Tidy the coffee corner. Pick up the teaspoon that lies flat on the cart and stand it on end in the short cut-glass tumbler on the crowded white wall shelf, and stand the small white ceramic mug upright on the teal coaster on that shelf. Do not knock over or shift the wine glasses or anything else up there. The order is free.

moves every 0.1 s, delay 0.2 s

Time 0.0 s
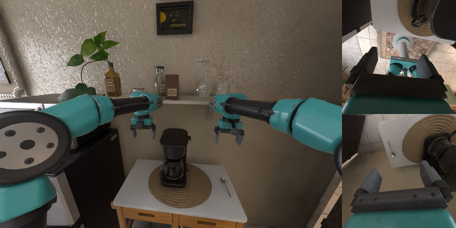C518 R568578372500600500401500511094 L465577383500600500599500489094

hold
R501504502
R503511504500500500492
R507522508500499499500
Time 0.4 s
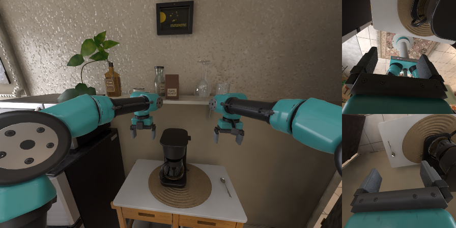C518 R568578372500600500401500511094 L465577383500600500599500489094

R511534511500499498490
R514543513500499499500
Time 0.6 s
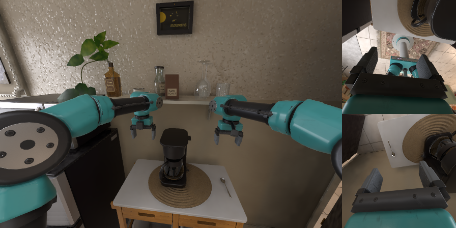C518 R569581373500600500401500511086 L465577383500600500599500489094

R515546512500498499494
R516548511
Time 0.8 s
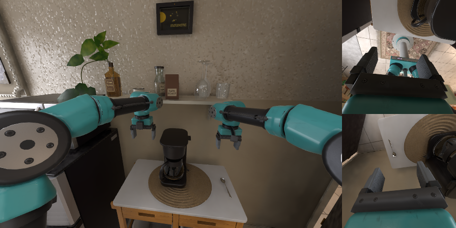C518 R571590376501600500400501510079 L465577383500600500599500489094

R516549509501498499493
R516549507501498499500
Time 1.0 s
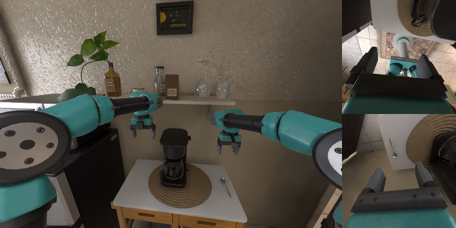C518 R575600378502600500400502508073 L465577383500600500599500489094

R516549505500497499493
R516550502500497500500
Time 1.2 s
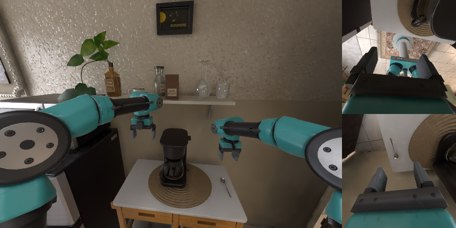C518 R578611380502600500400502507066 L465577383500600500599500489094

R516550499500498501493
R515549497500497501500
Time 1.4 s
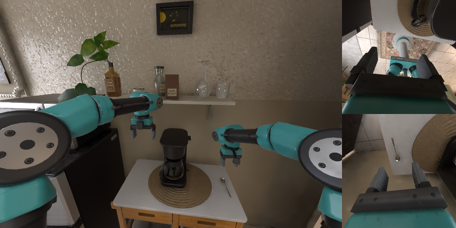C518 R582622381503600500400503504059 L465577383500600500599500489094

R514550495500497501494
R513549494500497501500
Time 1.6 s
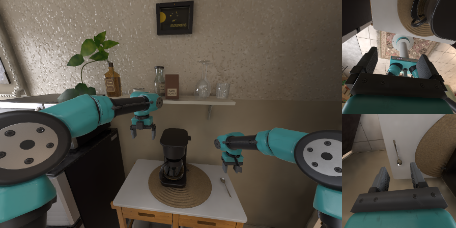C518 R586634381502600500400502503052 L465577383500600500599500489094

R512547493500497501500
R508545494
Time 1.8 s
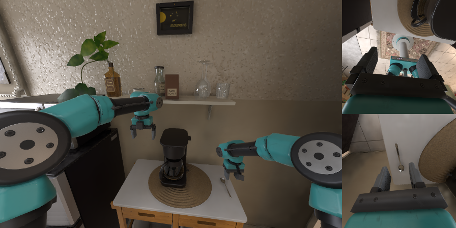C518 R589645380501600500400501500046 L465577383500600500599500489094

R504542496
R501533498
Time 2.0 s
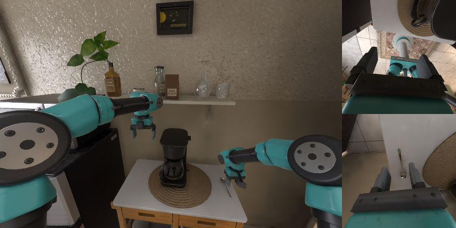C518 R591655378500600500400500498046 L465577383500600500599500489094

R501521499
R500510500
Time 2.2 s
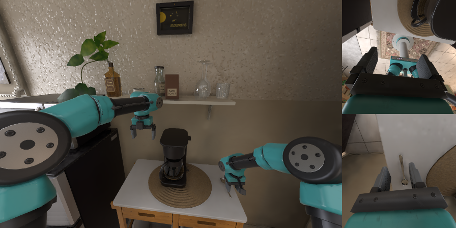C518 R592664377500600500400500498046 L465577383500600500599500489094

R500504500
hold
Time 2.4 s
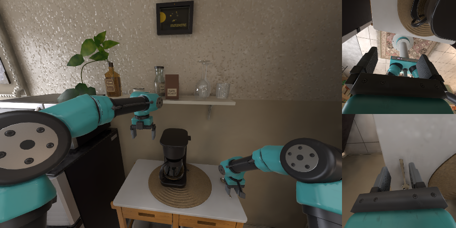C518 R592668377500600500400500498046 L465577383500600500599500489094

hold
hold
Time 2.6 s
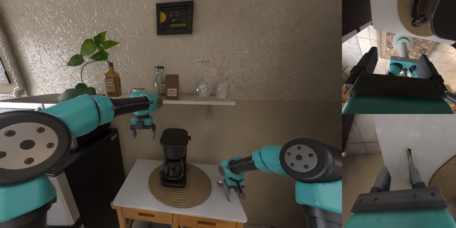C518 R592668377500600500400500498046 L465577383500600500599500489094

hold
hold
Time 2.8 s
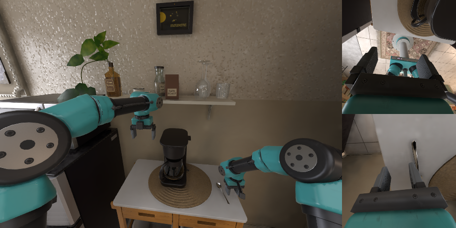C518 R592668377500600500400500498046 L465577383500600500599500489094

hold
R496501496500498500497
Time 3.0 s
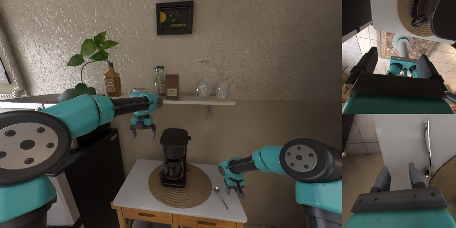C518 R592668377500600500400500498046 L465577383500600500599500489094

R491503490500496500494
R485504482500495501500
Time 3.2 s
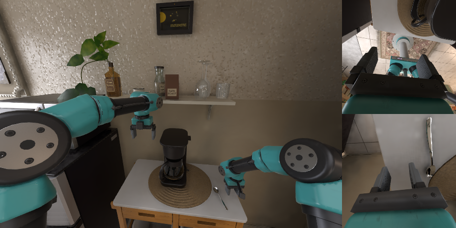C518 R592668377500600500400500498046 L465577383500600500599500489094

R480505476500493501496
R478506473500492500500
